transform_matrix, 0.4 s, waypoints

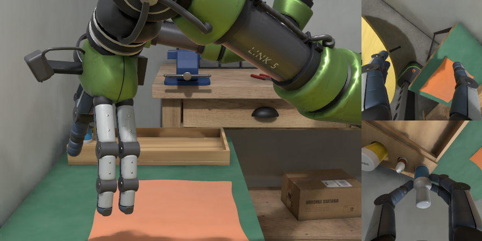R 687 -119 103, 19 17 -97, -67 74 0, 28, tips 0 -23 145, 12 23 146, -12 22 147. L 491 381 176, 18 1 -98, 59 -80 10, 126, tips 0 75 145, 12 -74 147, -12 -74 147. Base. Camera 330 826 352, 13 -96 -25, -99 -14 0
right matrix: -0.720 -0.667 0.192 0.687 -0.644 0.745 0.174 -0.119 -0.259 0.002 -0.966 0.103; gripper: 0.028; thumb: 0.000 -0.023 0.145; index: 0.012 0.023 0.146; middle: -0.012 0.022 0.147
left matrix: 0.785 0.592 0.183 0.491 0.600 -0.800 0.013 0.381 0.154 0.100 -0.983 0.176; gripper: 0.126; thumb: 0.000 0.075 0.145; index: 0.012 -0.074 0.147; middle: -0.012 -0.074 0.147
base: 0.000 0.000 0.000

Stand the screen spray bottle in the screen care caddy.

right matrix: -0.719 -0.668 0.193 0.687 -0.645 0.744 0.174 -0.119 -0.260 0.001 -0.966 0.100; gripper: 0.014; thumb: 0.000 -0.023 0.146; index: 0.012 0.022 0.146; middle: -0.012 0.021 0.147
left matrix: 0.785 0.591 0.184 0.491 0.600 -0.800 0.013 0.381 0.155 0.100 -0.983 0.176
